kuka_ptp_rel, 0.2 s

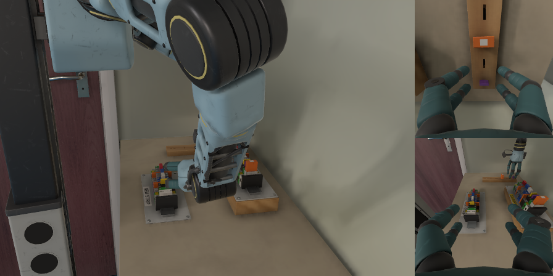R joints 76 77 -148 119 -160 -29 -82, 225 -147 156, 13 90 -41, 99 -15 0, 81, tips 19 -49 131, 19 49 131, -19 49 131, -19 -49 131. L joints 49 41 -78 74 -116 67 116, 483 253 48, 0 0 -100, 16 99 0, 47, tips 18 31 131, 19 -32 131, -19 -32 131, -19 32 131. Torso joints 857. Base. Camera -5 -832 542, 34 86 -39, 94 -35 3

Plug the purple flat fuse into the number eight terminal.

L: PTP_REL {A1 -0.41, A2 -0.80, A3 -0.06, A4 -1.65, A5 -0.06, A6 -0.82, A7 -0.69}
L: GRIP(40.0)
L: SET_thumb({thumb_x 0.0, thumb_y -2.5, thumb_z -1.0})
L: SET_index({index_x 0.0, index_y 3.0, index_z -1.0})
L: SET_middle({middle_x 0.0, middle_y 2.9, middle_z -0.9})
L: SET_ring({ring_x 0.0, ring_y -2.9, ring_z -1.0})
